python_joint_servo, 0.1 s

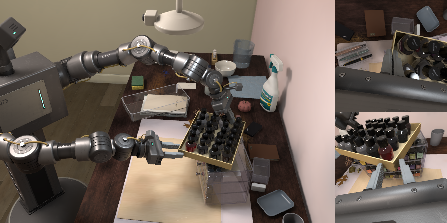R joints 85 -19 -82 42 -19 -5 -99, 702 312 209, 51 81 -29, 85 -53 0, 36. L joints -61 147 31 44 -48 28 -45, 739 592 212, 47 21 -86, 40 -92 0, 2. Torso joints 620. Camera 1289 -299 1049, -57 55 -61, 69 72 -1
right.servo_j([1.491, -0.325, -1.430, 0.730, -0.338, -0.089, -1.727])
right.gripper.move(0.036)
left.servo_j([-1.056, 2.558, 0.536, 0.766, -0.829, 0.482, -0.787])
left.gripper.move(0.002)
torso.move(0.620)

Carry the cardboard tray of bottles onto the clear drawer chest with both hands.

right.servo_j([1.476, -0.343, -1.437, 0.708, -0.308, -0.068, -1.742])
right.gripper.move(0.034)
left.servo_j([-1.044, 2.537, 0.558, 0.830, -0.810, 0.435, -0.777])
left.gripper.move(0.000)
